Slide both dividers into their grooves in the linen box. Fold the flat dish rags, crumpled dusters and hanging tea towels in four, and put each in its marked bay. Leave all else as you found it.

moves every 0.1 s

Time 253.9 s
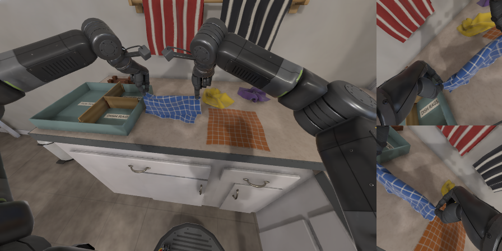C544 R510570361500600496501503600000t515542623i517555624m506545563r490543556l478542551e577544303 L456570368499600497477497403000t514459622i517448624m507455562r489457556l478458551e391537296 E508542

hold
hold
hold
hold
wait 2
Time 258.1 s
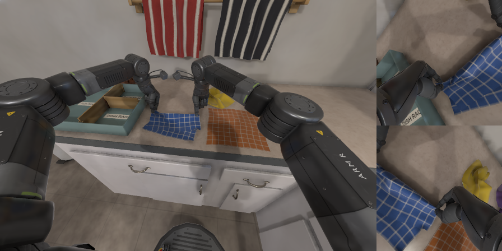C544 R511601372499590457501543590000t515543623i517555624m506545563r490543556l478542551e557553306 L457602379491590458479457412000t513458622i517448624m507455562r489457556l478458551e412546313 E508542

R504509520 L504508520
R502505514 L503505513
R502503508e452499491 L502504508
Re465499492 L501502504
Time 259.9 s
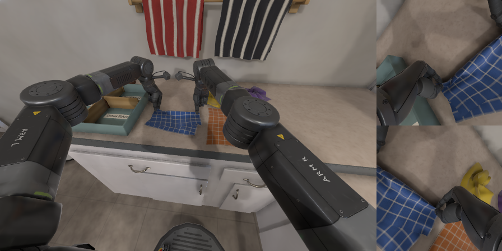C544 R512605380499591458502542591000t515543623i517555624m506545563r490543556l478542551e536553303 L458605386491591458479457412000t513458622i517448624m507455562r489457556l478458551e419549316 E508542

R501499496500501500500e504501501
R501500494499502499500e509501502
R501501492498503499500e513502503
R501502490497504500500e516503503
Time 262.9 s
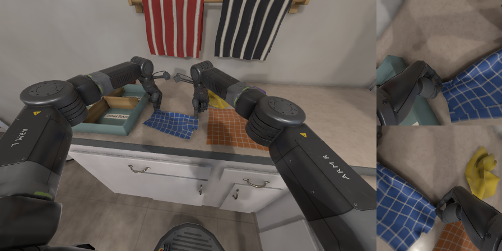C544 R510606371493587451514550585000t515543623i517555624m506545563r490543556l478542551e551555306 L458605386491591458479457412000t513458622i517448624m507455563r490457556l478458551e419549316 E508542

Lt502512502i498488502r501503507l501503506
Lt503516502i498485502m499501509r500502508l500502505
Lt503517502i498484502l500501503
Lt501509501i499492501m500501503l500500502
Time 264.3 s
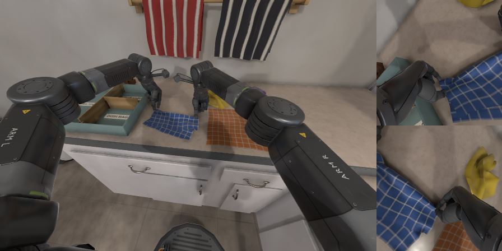C544 R510606371493587451514550585000t515543623i517555624m506545563r490543556l478542551e551555306 L458601388492594467479466408016t515475624i515431625m506456575r490460566l478461559e416547315 E508542

R501497498 L502476495515500497500i500501500
R501497498501500500500 L504480491516501496500t500498500i500502500
R501496498502500500500 L509483483516503496500t500495499i501504499m500500499
R501497498503500500500 L514485476516505496500t500499500i500502500
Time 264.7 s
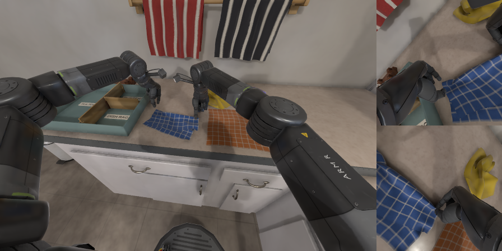C544 R510606372493587452514549586000t515543623i517555624m506545563r490543556l478542551e552555306 L460594384496599487475487404012t515472624i515434625m506456574r490460566l478461559e405544309 E508542

R502497498503500500500 L521487468516506495500t500496499i500504499
R502497497504500500500 L524489463516507495500t501487497i502513497m500500498r500499498l500500498e474497480
R501497497504500500500 L526491460515507495500t500498500i500503500m500500501r500499500l501500500
R501497498504500500500 L527494459514507495500t501494499i501506499m500500499r500500499l501500499
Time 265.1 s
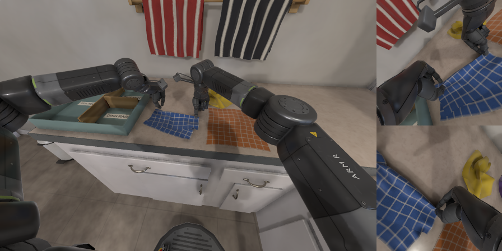C544 R510604371493590456514544589000t515543623i517555624m506545563r490543556l478542551e557554306 L469589372502600509467509406002t516465623i516441624m506456573r490459565l479461559e395542301 E508542

R501496498504500500500 L527496461513507495500t499506502i498495502m500500502r500500501l500500501
R501497499504500500500 L526499464512506495500t499500501i499501501m500500501l500500501
R501498498504500500500 L528504465511506495500t499500501
R501498498504500499500 L530507465511506494500t500492498i501508498m500500499r500500499l501500500
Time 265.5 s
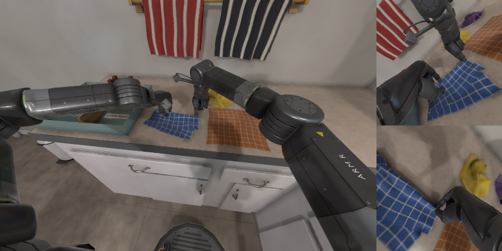C544 R511604371493592461514539591000t515543623i517555624m506545563r490543556l478542551e560554306 L480590359510596525460527412003t515466624i516441625m506456574r490459566l479461560e391545298 E508542

R501497498504500499500 L532509465511506494500t502479493i503520492m500500497r500500497l500500498
R500497498504500499500 L532510466510506495500t500498501i500503501m500500501r500501500l501500500
R501497499504500500500 L530512469508505496500t500502502m500500501r500500501l500500501e510514511
L527515473506504497500t500502502i500499502e514513513
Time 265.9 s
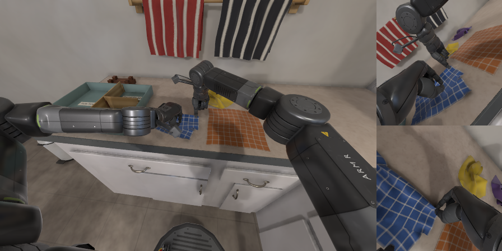C544 R511604372494594466515535593000t515543623i517555624m506545563r490543556l478542551e563554306 L492594347519592535457540419000t515462624i516445626m506457574r490460566l479461559e393552301 E508542

R501497499 L523519479504502498500t500497501i500504500
L518524484t500496500
R500496498 L513523490t500497499
L508521493t502483493i503517493m500500498r500500498l500500498
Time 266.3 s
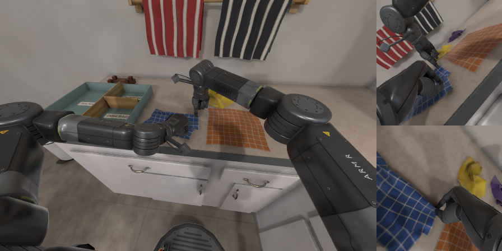C544 R510603371494594466514534593000t515543623i517555624m506545563r490543556l478542551e563553306 L498603342520590537456543421000t515460624i516448626m506456574r490460566l479461560e398558306 E508542

R501498498 L505513496t501488495i502514495m500500497r500500497l501500497
L502505498t500496499i500505498m500500497r500500497
Li500504498m500500497r500500497l501499497
Li501505498m500500497r500500497
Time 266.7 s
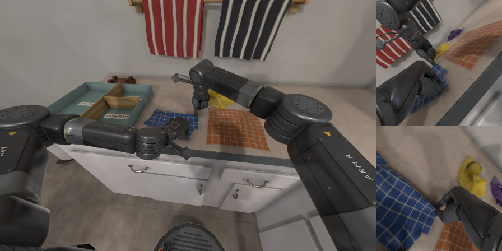C544 R510603371494594466514534593000t515543623i517555624m506545563r490543556l478542551e563553306 L499605341520590537456543421000t515460624i517449625m506456570r490460562l479460556e400560307 E508542

L501499499t502482493i503518492m500500497r500499498
Lt505467483i507533482m500500497r500499498l500499498
Lt507459474i509541472m500500497r500499498
Lm500500497r500500497l500500498
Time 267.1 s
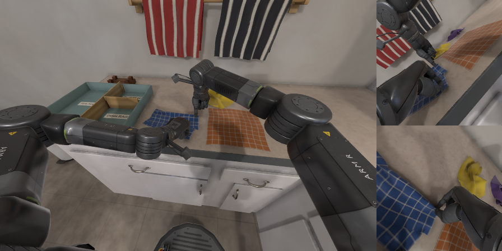C544 R510603371494594466514534593000t515543623i517555624m506545563r490543556l478542551e563553306 L499605341520591537456543421000t511457623i518451625m506456567r490459560l479459554e400560307 E508542

Lm500500497r500499497l500500498
Lt511472483i506523481m500499498
Lt510476486i504517486m500500498r500499498l500499498
Lt511476486r499499498
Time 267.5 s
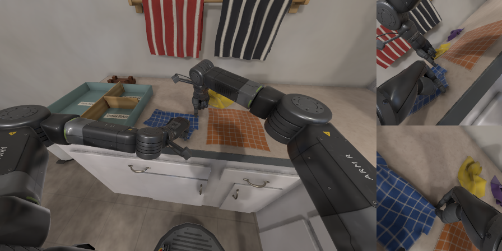C544 R510603371494594466514534593000t515543623i517555624m506545563r490543556l478542551e563553306 L499605341520591537456542421000t509441616i522475612m506453564r490458557l478459552e400560307 E508542

Li503511491m500501499l500499499
Lt510479487
Lt509481488m500502500
Lt508485491i502509493m501502500r500499499
Lt506492495i502502498m500500499r500499498l500499498
Lt505497498i501498501m500499498
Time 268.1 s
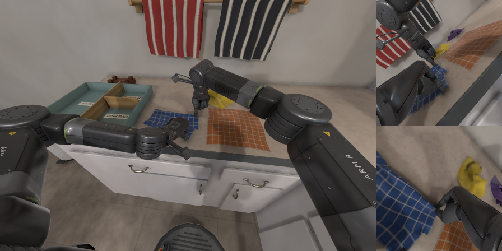C544 R510603371494594466514534593000t515543623i517555624m506545563r490543556l478542551e563553306 L499605341520591537456543421000t511439615i521474613m506450565r490457555l478458550e400560307 E508542

Lt503504502i499490506m500499498r500499498
Lt503511505i499483510m500499498r500499498l500499498
Lt502516507i499479511m500501499r500499500l501500500
Lt504505502i503494504m501504501r500501503l501501503
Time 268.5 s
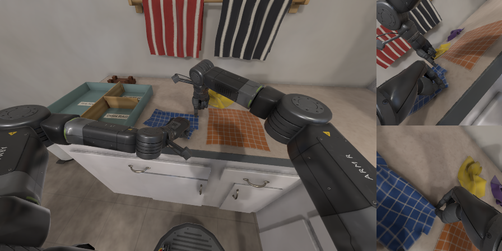C544 R510603371494594466514534593000t515543623i517555624m506545563r490543556l478542551e563553306 L499605341520591537456543421000t510448619i520459622m506450564r490456554l478457549e400560307 E508542

Lt506486492i504517489m501505501r500501504l501502504
Lt508471481i506530476m501504500
Lt509474483i506525480m500501499r500500501l500500501
Lt510476485i507521482m500501498r500500499l500500499
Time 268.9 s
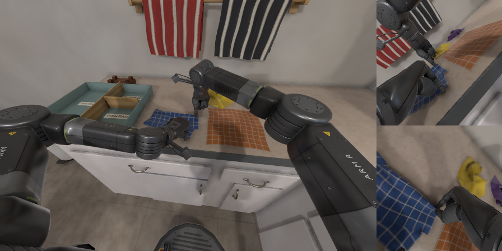C544 R510603371494594466514534593000t515543623i517555624m506545563r490543556l478542551e563553306 L499605341520591537456542421000t509440615i522476611m506452564r490457557l478458552e400560307 E508542

Lt510480488i503509493m500501499
Li502508494
Lt511480488i502509492m500502500r500499499
Lt507495498i500498502m500501499r500499498l500499499
Lt505498500i500495504m500500499l500499498
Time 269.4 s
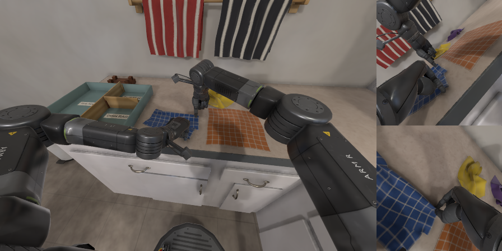C544 R510603371494594466514534593000t515543623i517555624m506545563r490543556l478542551e563553306 L499605341520591537456542421000t510440615i522474613m506451565r490457556l478458551e400560307 E508542

Lt504502501i498491506m500499498r499499498
Lt503507503i500489506m500499498r499499498l500499498
Lt505497499i502502499m500501499r499499499l500499500
Lt507484490i505516487m500503500r500500501l501501502
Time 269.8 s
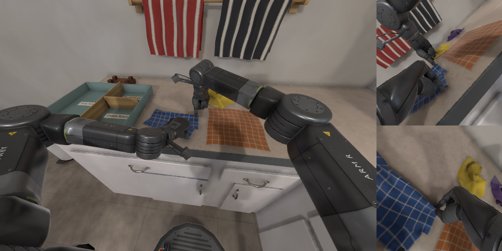C544 R510603371494594466514534593000t515543623i517555624m506545563r490543556l478542551e563553306 L499605341520591537456543421000t509442616i520468618m506450564r489456554l477457549e400560307 E508542

Lt510478485i507520482m500503500l501501502
Lt510479486i505517484
Lt510481488i503510491r500500501
Lt510481489i501508494m500503500
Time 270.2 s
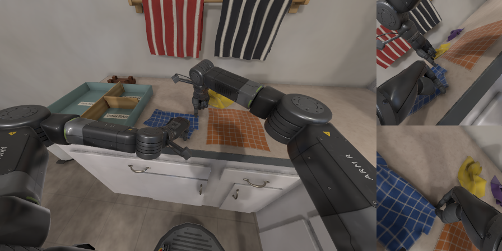C544 R510603371494594466514534593000t515543623i517555624m506545563r490543556l478542551e563553306 L499605341520591537456542421000t510439614i522477610m506451565r490456556l478458550e400560307 E508542

Lt509484490i502504497m500502500r500500499
Lt506492495i501499501m500500499r500499498l500499498
Lt504499500i500493505m500499498
Lt503505502i500488508m500499498r500499498
L501499500t502512505i499481510m500499498r500499498l500499498
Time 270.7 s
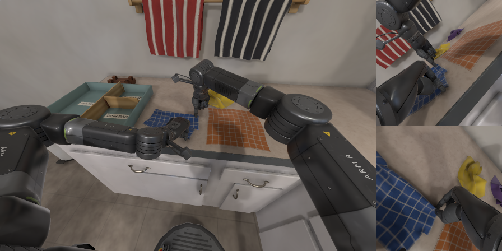C544 R510603371494594466514534593000t515543623i517555624m506545563r490543556l478542551e563553306 L499605341520591537456543421000t511440615i520472614m506450565r490456554l477457549e400560307 E508542

L501500502t502516506i500478511m500501499r500499500l500500501
L501500503t503514506i503484508m501504500r500501503l501502503
L501500503499501500500t504492497i502509495m501505501r500502505l502503505
L501501502t503511505i498491503m501505504r500503506l502503506
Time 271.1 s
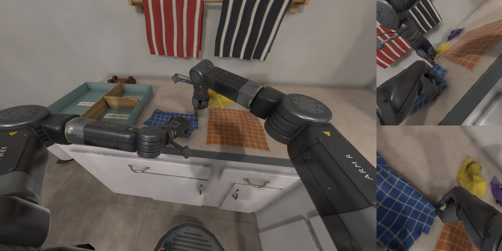C544 R510603371494594466514534593000t515543623i517555624m506545563r490543556l478542551e563553306 L499606342520591537456542421000t509449619i519459622m506453565r490457556l478459551e400560307 E508542

L501501501t504513505i499493503m500503510r500503510l501502509
L501502499t506510505
L501501499t506506503
L501502499t506504503i499495502
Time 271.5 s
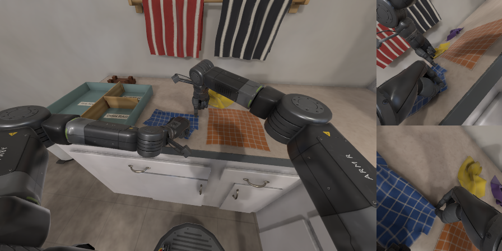C544 R510603371494594466514534593000t515543623i517555624m506545563r490543556l478542551e563553306 L499607343521591536455542421000t508453621i519457623m506456574r490460566l479461560e400561307 E508542

L501502499t507503503
L501503499t507503504i498492503e502499501
L501499499t507501503
Lt507501502e500501500
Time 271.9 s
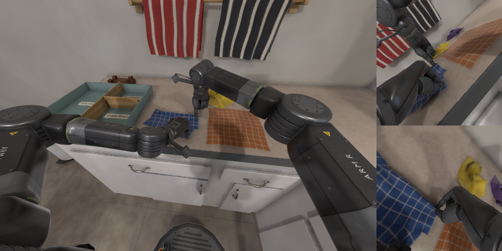C544 R510603371494594466514534593000t515543623i517555624m506545563r490543556l478542551e563553306 L499607343521591537456542421000t508452623i518454624m506456575r490460566l479461560e400560307 E508542

Lt508492496i501509496m500501498r500500499l500500499
Lt510473487i505527484m500500497r500500497l500500497
Lt513460476i509538471
Li508534473m500500497r500500497
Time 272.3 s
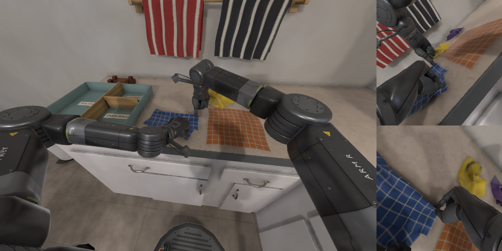C544 R510602371494594466514534593000t515543623i517555624m506545563r490543556l478542551e563553306 L499607343521591536455542421000t508446621i519463620m506454573r490460564l479461558e400561307 E508542

Lt513466479i507526478m500500497r500500497l501499498
Li504517485m500500497r500500497l501499498
Lt513470481i503512490m500500497r500500497l501499498
L501498500r500500497l500500498
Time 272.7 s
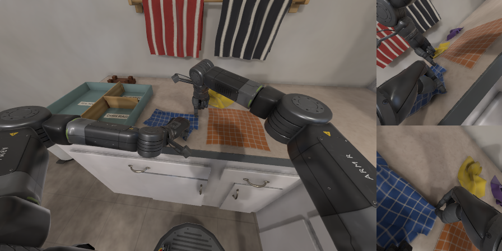C544 R510602371494594466514534593000t515543623i517555624m506545563r490543556l478542551e563553306 L499607343521591536455542421000t507441618i521474613m506450571r490460561l479460555e400561307 E508542

L502499502m500501497l500500498
L504499505501499500500t512473483i503514488r500499497l500500498
L505499508l500499498
L506499509l500499498
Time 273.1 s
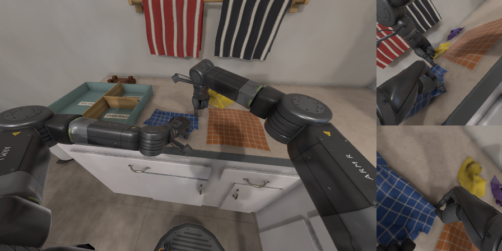C544 R510602371494594466514534593000t515543623i517555624m506545563r490543556l478542551e563553306 L500607345520591537456542421000t508439618i521473614m506448571r490459558l479459553e401561308 E508542

L506499509r499499499
L506499509r499499499l500499499
L506499509
L506499509r500498499
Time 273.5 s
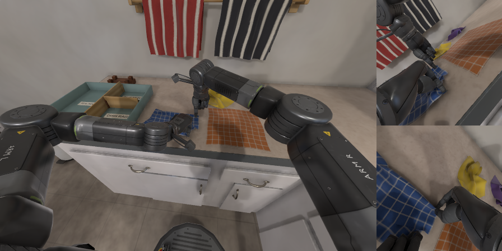C544 R510602371494594466514534593000t515543623i517555624m506545563r490543556l478542551e563553306 L502607349520591537456542421000t508439618i521473614m506448571r490459556l478458551e403561309 E508542

L507499508
L508499508
L508499508
L506499506
